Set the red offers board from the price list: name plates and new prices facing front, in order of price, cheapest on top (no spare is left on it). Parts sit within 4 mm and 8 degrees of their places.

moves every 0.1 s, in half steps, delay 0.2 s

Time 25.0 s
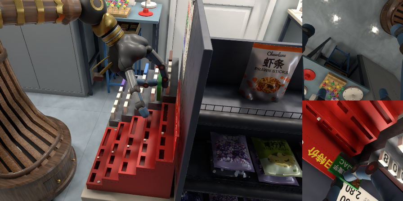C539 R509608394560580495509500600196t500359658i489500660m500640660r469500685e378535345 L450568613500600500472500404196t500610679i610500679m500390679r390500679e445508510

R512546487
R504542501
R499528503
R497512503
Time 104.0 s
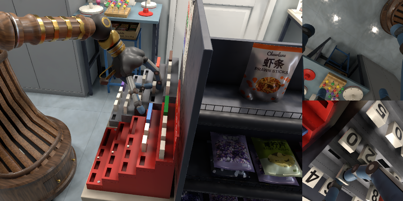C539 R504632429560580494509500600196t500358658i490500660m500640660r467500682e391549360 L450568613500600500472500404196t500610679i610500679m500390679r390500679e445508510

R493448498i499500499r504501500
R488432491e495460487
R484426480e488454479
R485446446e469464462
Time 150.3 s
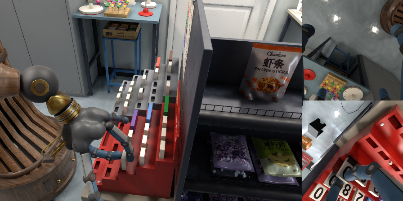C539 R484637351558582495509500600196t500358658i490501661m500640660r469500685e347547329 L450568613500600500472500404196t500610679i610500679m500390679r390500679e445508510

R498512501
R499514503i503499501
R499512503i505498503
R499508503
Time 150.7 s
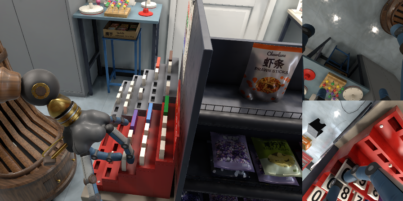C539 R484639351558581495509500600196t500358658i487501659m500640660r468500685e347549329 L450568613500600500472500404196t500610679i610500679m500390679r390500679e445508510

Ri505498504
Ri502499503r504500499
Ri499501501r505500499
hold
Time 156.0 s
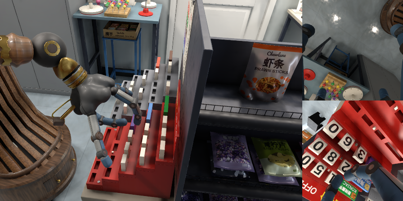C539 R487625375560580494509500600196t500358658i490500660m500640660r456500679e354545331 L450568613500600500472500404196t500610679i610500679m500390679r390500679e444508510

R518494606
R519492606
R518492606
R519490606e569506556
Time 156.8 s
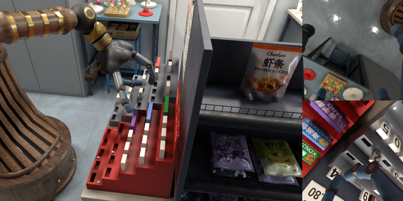C539 R496622424560580494509500600196t500358658i490500660m500640660r456500679e386549354 L450568613500600500472500404196t500610679i610500679m500390679r390500679e445508510

R517492605e559506574
R517490605e555504576
R517492605e556502584
R518494602
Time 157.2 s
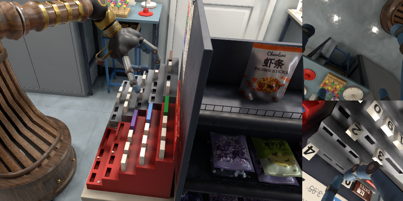C539 R500620444560580494509500600196t500358658i490500660m500640660r456500679e396549365 L450568613500600500472500404196t500610679i610500679m500390679r390500679e445508510

R516512586
R515532565
R510546535
R505550509e504526522
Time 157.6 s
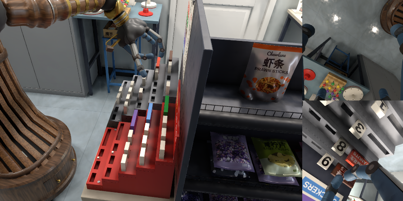C539 R505622467560580494509500600196t500358658i490500660m500640660r456500679e407552386 L450568614500600500472500404196t500610679i610500679m500390679r390500679e444508510

R505540496
R503524497
R501512497
hold
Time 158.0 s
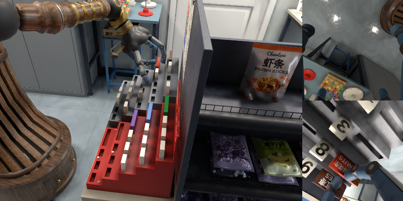C539 R507631470560580494509500600196t500358658i490500660m500640660r456500679e408555389 L450568613500600500472500404196t500610679i610500679m500390679r390500679e444508510

hold
hold
hold
hold
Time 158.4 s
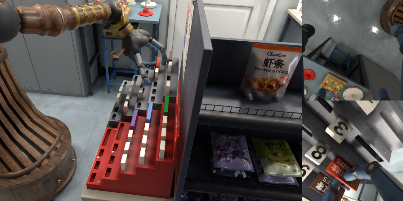C539 R508633470560580494509500600196t500358658i490500660m500640660r456500679e408557389 L450568613500600500472500404196t500610679i610500679m500390679r390500679e444508510

R497498497
R496498495
hold
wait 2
Rr504500501
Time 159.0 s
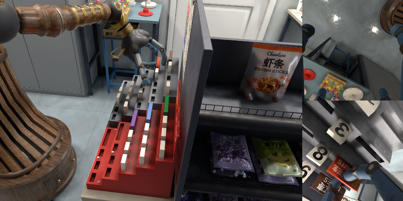C539 R508633470560580494509500600196t500358658i490500660m500640660r456500679e407557389 L450568613500600500472500404196t500610679i610500679m500390679r390500679e444508510

hold
Rr504500501
Rr504500501
Rr504500501
Rr504500501
Rr504500501
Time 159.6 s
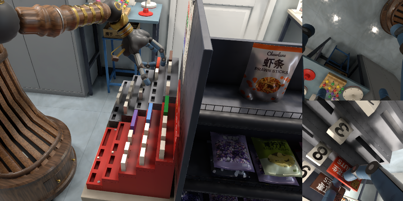C539 R508633470560580494509500600196t500358658i490500660m500640660r461500680e407557389 L450568613500600500472500404196t500610679i610500679m500390679r390500679e444508510

Rr504500501
Rr504500500
Rr504500500
Rr504500500
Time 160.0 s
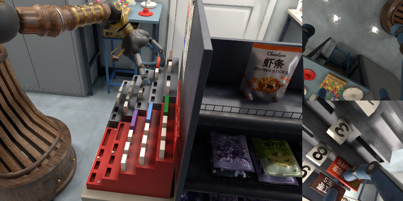C539 R508633470560580494509500600196t500358658i490500660m500640660r465500682e407557389 L450568613500600500472500404196t500610679i610500679m500390679r390500679e444508510

Rr504501500
R497496499i500501500r504501500
R497488499i499501499r504501500
R497478499i499501499r504501500
R496464499i498501498
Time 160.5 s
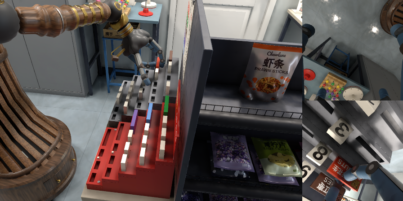C539 R508632470560580494509500600196t500358658i490500661m500640660r468500683e407556389 L450568613500600500472500404196t500610679i610500679m500390679r390500679e444508510

R493452498i498500498r504500500
R488438496i497499498r504499500e502468489
R481432488e499462479
R471452455e484476457
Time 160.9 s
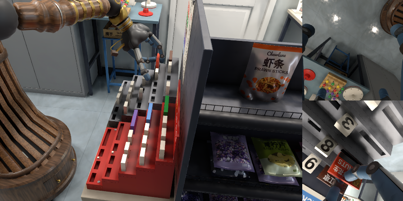C539 R507626470560580494509500600196t500358658i490501660m500640660r469501684e408554387 L450568613500600500472500404196t500610679i610500679m500390679r390500679e444508510

R462484425e464496430
R459508406e452508420
R459518404e448510423
R459520404e445508426
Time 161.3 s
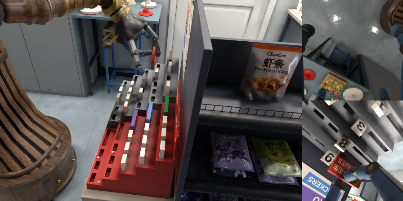C539 R501617459560579494509500600196t500358658i489500660m500640660r469500685e401549372 L450568613500600500472500404196t500610679i610500679m500390679r390500679e444508510

R459520406e442510429
R459520406e439506431
R458522407
R459520406
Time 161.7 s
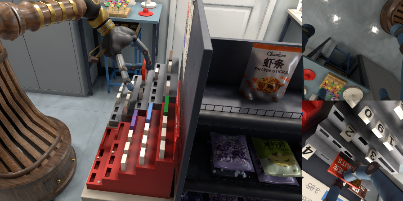C539 R492621438560579495509500600196t500358658i489500660m500640660r469500685e387550356 L450568613500600500472500404196t500610679i610500679m500390679r390500679e445508510

R459520406
R461518406e431500446
R460520408e431498451
R460520408e428500454
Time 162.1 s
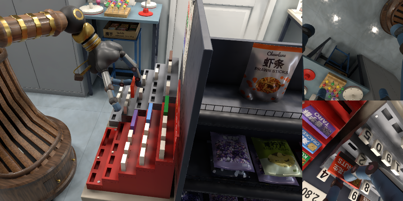C539 R484626417560579495509500600196t500358658i489500660m500640660r469500685e371551342 L450568613500600500472500404196t500610679i610500679m500390679r390500679e445508510

R461522410e430500460
R471534426e445510473
R483548447e465520487
R496554472e490528502
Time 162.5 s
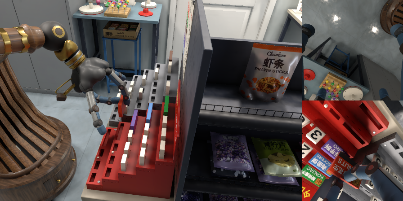C539 R476631397560580494509500600196t500358658i489500660m500640660r469500685e356552333 L450568613500600500472500404196t500610679i610500679m500390679r390500679e445508510

R505550490e503530509
R505538502
R501524502
R497512503
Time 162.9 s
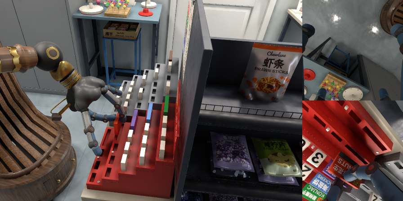C539 R475643392560580495509500600196t500358658i489500660m500640660r469500685e354558334 L450568613500600500472500404196t500610679i610500679m500390679r390500679e445508510

hold
R498496501
hold
hold
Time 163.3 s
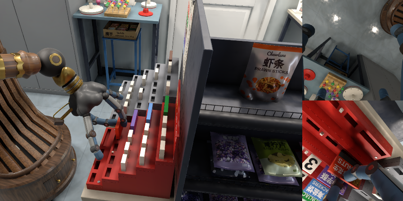C539 R475645392560580495509500600196t500358658i489500660m500640660r469500685e354559334 L450568613500600500472500404196t500610679i610500679m500390679r390500679e445508510

hold
R499498503
hold
R499498503
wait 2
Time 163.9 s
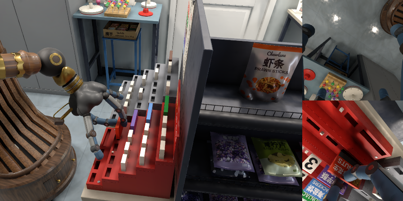C539 R476645392560580494509500600196t500358658i489500660m500640660r469500685e354559334 L450568613500600500472500404196t500610679i610500679m500390679r390500679e445508510

hold
R496496501
R496496501497500499500
hold
R496500501
R498504501
R499508503
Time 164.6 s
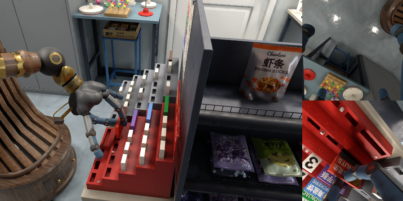C539 R475645393560579494509501600196t500358658i489500660m500640660r469500685e354559334 L450568613500600500472500404196t500610679i610500679m500390679r390500679e445508510

R499506504
R498502505
R497504503504500501500
R498506501506500500500
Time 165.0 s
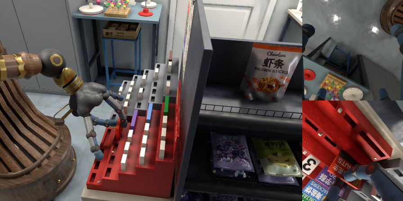C539 R476647393560579494509501600196t500358658i489500660m500640660r469500685e355560335 L450568613500600500472500404196t500610679i610500679m500390679r390500679e445508510

R499506496508500499500
R499508496508500499500
R499508498506500498500
R498508501504500499500
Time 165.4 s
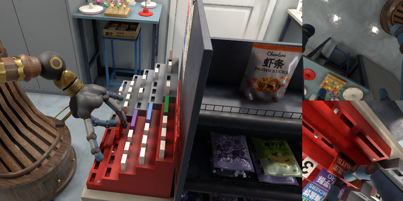C539 R475648393560580497509497600196t500358658i489500660m500640660r469500685e353561335 L450568613500600500472500404196t500610679i610500679m500390679r390500679e445508510

R498504501
hold
hold
Ri502500501r496500500
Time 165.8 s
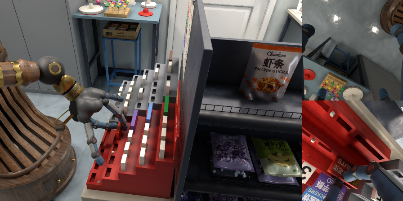C539 R476650392561579499509494599196t500358658i489500660m500640660r468500685e351563334 L450568613500600500472500404196t500610679i610500679m500390679r390500679e445508510

Ri503500502
Ri505501503r496500500
Ri501500501r496500500
R498498501i499500499r496500500
Rr496500500
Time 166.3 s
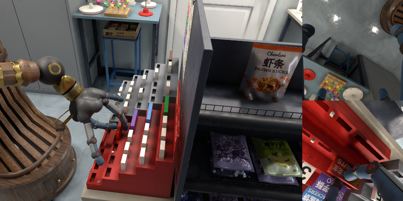C539 R476650392561579499509494599196t500358658i492500662m500640660r464500685e351563334 L450568613500600500472500404196t500610679i610500679m500390679r390500679e445508510

Rr496500500
Rr496500500
Ri499500500r496500500
Rr496500499
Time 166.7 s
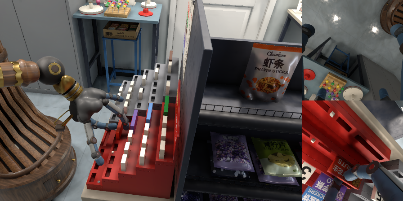C539 R476650392561579499509494599196t500358658i491500661m500640660r460500685e351563334 L450568613500600500472500404196t500610679i610500679m500390679r390500679e445508510

Rr496500499
Rr496500499
R498496501r496500499
R494486502r496500499
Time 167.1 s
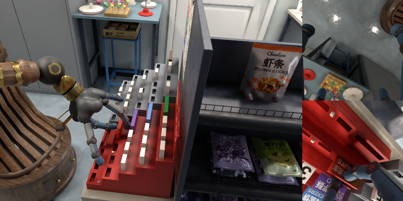C539 R476650392561579499509494599196t500358658i490500661m500640660r455500684e351563334 L450568613500600500472500404196t500610679i610500679m500390679r390500679e445508510

R490474502r496500499
R490456502r498500499
R496440506r500500499
R517430517498500501500r502500499e535450502
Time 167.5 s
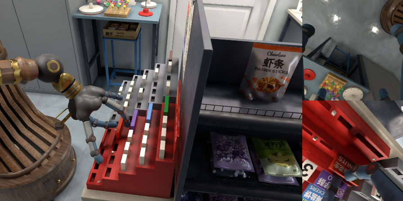C539 R474646392561579499509494599196t500358658i490500661m500640660r451500682e350560333 L450568613500600500472500404196t500610679i610500679m500390679r390500679e445508510

R541428530496498501500r502500499
R564434541r502500499
R577440548496500501500r502500499
R580444550496500499500r502500499
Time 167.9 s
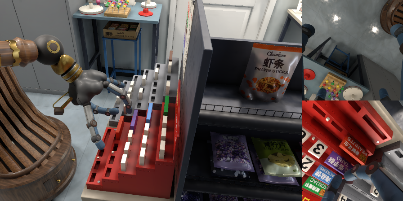C539 R480632397561579499509495600196t500358658i490500661m500640660r452500681e360550335 L450568613500600500472500404196t500610679i610500679m500390679r390500679e445508510

R578444550496500499500r502500499
R577442548496500499500r502500499e583466557
R575446549496500499500r501500499e577466559
R571468544e572484563
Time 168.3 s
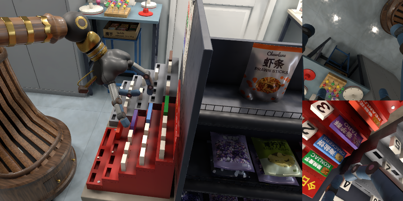C539 R496621406560580497509498600196t500358658i490500661m500640660r454500680e374545343 L450568613500600500472500404196t500610679i610500679m500390679r390500679e445508510

R562496537e560502559
R539526520499500498500
R517544505
R503542497
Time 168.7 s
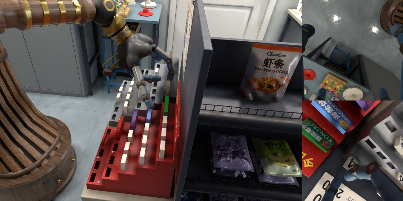C539 R514615416559580495509500600196t500358658i490500661m500640660r455500679e390541357 L450568613500600500472500404196t500610679i610500679m500390679r390500679e444508510

R501528497
R501512497
hold
hold
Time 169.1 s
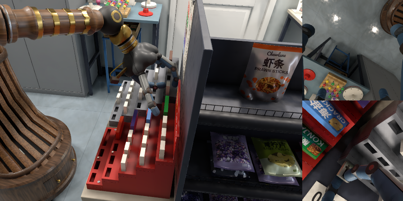C539 R515623416560580495509500600196t500358658i490500661m500640660r455500679e391545358 L450568613500600500472500404196t500610679i610500679m500390679r390500679e445508510

hold
hold
R495498498
hold
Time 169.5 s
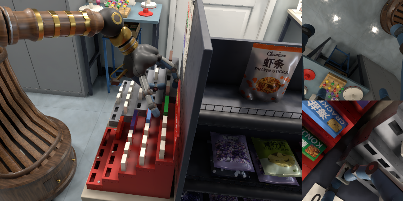C539 R515624416560580495509500600196t500358658i490500661m500640660r455500679e391546358 L450568613500600500472500404196t500610679i610500679m500390679r390500679e445508510

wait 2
Rr504500501
hold
Rr504500501
Rr504500501
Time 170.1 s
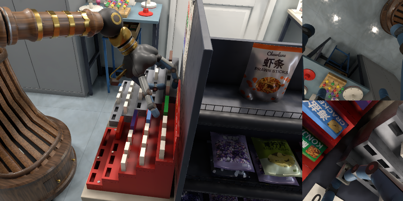C539 R515624416560580495509500600196t500358658i490500661m500640660r457500680e390546358 L450568613500600500472500404196t500610679i610500679m500390679r390500679e445508510

Rr504500501
Rr504500501
Rr504500501
Rr504500501
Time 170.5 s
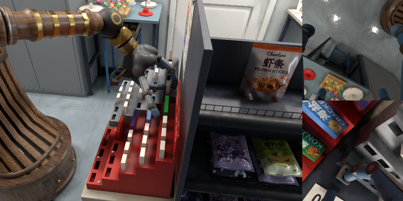C539 R515624416560580495509500600196t500358658i490500661m500640660r461500681e390546358 L450568613500600500472500404196t500610679i610500679m500390679r390500679e445508510

Rr504500501
Rr504500500
Rr504500500
Rr504500500
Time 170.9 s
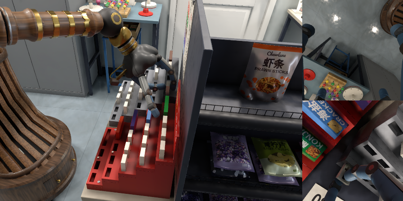C539 R515624416560580495509500600196t500358658i490500661m500640660r466500683e390546358 L450568613500600500472500404196t500610679i610500679m500390679r390500679e445508510

Rr504500500
R497490499i500500499r504500500
R497478499
R496464499i499499498r504500500
R492452501r504500500e504472499
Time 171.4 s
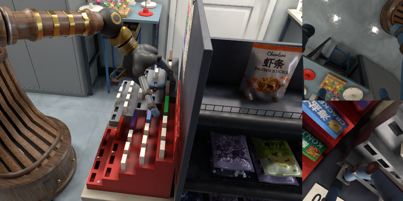C539 R515622416560580495509500600196t500358658i490500661m500640660r468500684e390545358 L450568613500600500472500404196t500610679i610500679m500390679r390500679e445508510

R486438497i498499498r505501499e497462491
R475434490e487464481
R456466467e468480465
R440504445
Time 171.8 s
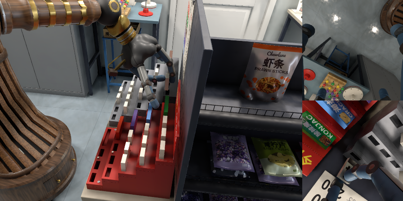C539 R514613416560580495509500600196t500358658i490499660m500640660r469500684e389539356 L450568613500600500472500404196t500610679i610500679m500390679r390500679e445507510

R430530432
R430540432
R431546434e434524454
R431544434e434522458
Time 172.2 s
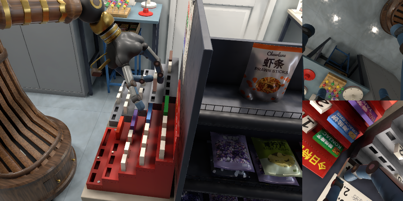C539 R500613404560579495509500600196t500358658i490499660m500640660r470500684e374540342 L450568613500600500472500404196t500610679i610500679m500390679r390500679e445508510

R432542435e430520460
R432544435e429518462
R431544434
R434544435
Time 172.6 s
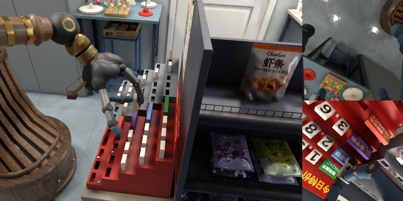C539 R488621391560579495509500600196t500358658i490499660m500640660r470500684e362543335 L450568613500600500472500404196t500610679i610500679m500390679r390500679e445508510

R449550448
R467560463
R489560481
R502552495
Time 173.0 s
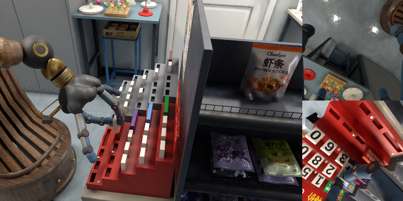C539 R474634376560580495509499600196t500358658i490499660m500640660r470500684e344550328 L450568613500600500472500404196t500610679i610500679m500390679r390500679e445508510

R505538502
R501524502
R499510503
hold
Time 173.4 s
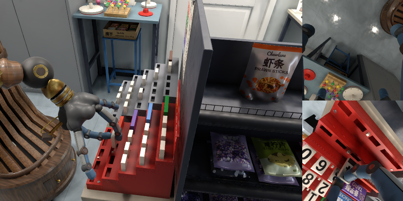C539 R474644375560580495509500600196t500358658i490499660m500640660r470500684e344556329 L450568613500600500472500404196t500610679i610500679m500390679r390500679e444508510

hold
R498498501
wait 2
R499498503
hold
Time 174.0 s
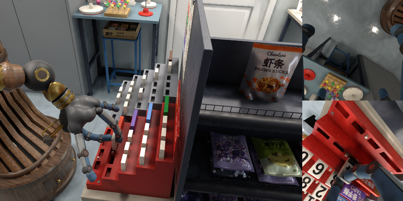C539 R474645375560580495509500600196t500358658i490499660m500640660r470500684e344557330 L450568613500600500472500404196t500610679i610500679m500390679r390500679e444508510

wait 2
R499500503
R499502503
R498506501
R498508501
R498510501
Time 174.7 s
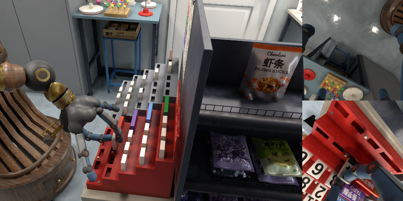C539 R474646375560580495509500600196t500358658i490499660m500640660r470500684e345557330 L450568613500600500472500404196t500610679i610500679m500390679r390500679e444508510

R499512503e510502505
R499512503e513502506
R499510503e508508505
R499506503
